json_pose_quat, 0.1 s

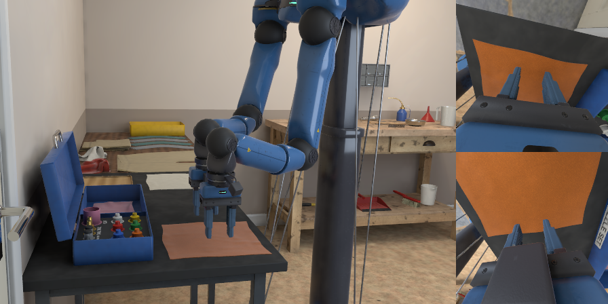R 395 223 53, 0 0 -100, 100 0 0, 44. L 396 403 52, 0 0 -100, 100 1 0, 44. Base. Camera 642 1483 455, -23 -96 -18, -97 23 3
{"right": {"position": [0.395, 0.223, 0.053], "rotation": [0.000, -0.707, -0.707, -0.001], "gripper": 0.044}, "left": {"position": [0.396, 0.403, 0.052], "rotation": [0.001, -0.705, -0.709, -0.001], "gripper": 0.044}, "base": [0.000, 0.000, 0.000]}

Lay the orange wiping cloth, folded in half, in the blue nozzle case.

{"right": {"position": [0.394, 0.221, 0.032], "rotation": [0.000, -0.704, -0.710, -0.001]}, "left": {"position": [0.397, 0.401, 0.032]}}
